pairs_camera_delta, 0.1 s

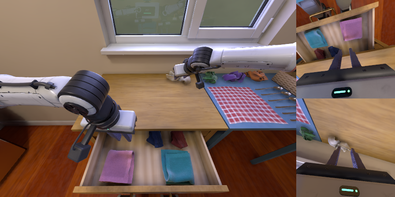R 188 -129 604, 3 2 100, -99 15 3, 43. L -90 146 384, 7 60 80, -99 -3 11, 30. Base. Head 0 45. Camera 1289, 0 -71 -71

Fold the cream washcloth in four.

R: position x=-5 y=-6 z=+13 rotation rx=+1.0 ry=+0.4 rz=-6.0 grip=-3 | L: position x=-14 y=-24 z=+0 rotation rx=+5.5 ry=+3.5 rz=+0.7 | base forward=+0 left=+0 turn_left=+0.0
